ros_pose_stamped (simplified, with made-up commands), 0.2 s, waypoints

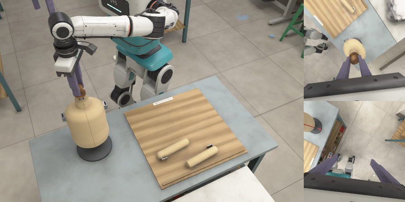R 412 -157 428, 0 0 -100, 0 -100 0, 128. L 564 291 377, 0 -1 -100, 78 62 -1, 30. Base. Camera 865 951 1078, -47 -46 -75, -70 71 0
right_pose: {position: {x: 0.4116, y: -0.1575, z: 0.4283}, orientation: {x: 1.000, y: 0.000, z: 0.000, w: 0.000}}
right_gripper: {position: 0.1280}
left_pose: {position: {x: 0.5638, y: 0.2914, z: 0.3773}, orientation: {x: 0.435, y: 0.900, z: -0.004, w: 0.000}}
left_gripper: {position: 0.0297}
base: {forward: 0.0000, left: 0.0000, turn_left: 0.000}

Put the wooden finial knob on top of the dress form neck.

right_pose: {position: {x: 0.4114, y: -0.1575, z: 0.4284}, orientation: {x: 1.000, y: 0.000, z: 0.000, w: 0.000}}
left_pose: {position: {x: 0.5638, y: 0.2915, z: 0.3614}, orientation: {x: 0.435, y: 0.900, z: 0.000, w: 0.002}}
left_gripper: {position: 0.0000}
base: {forward: -0.0003, left: 0.0000, turn_left: 0.000}
